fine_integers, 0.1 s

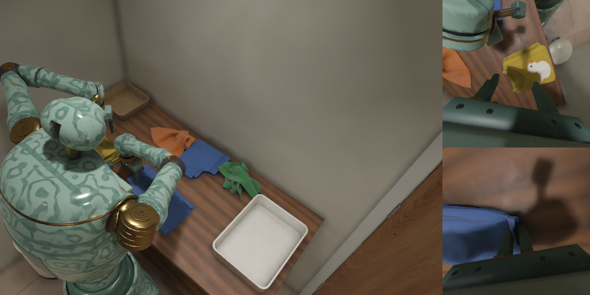R 345 124 16, -1 -16 -99, 6 99 -16, 13. L 332 287 214, 1 0 -100, -76 65 -1, 70. Base. Camera -179 -615 1249, 57 34 -75, 61 -78 10
34454,12364,1581,-953,-31233,2502,1266,33210,28677,21444,-13169,28453,-116,6961,0,0,0

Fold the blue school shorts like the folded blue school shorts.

34483,12377,1260,-953,-31229,2505,695,33260,28721,21418,-13171,28459,-120,6962,7,-10,-4
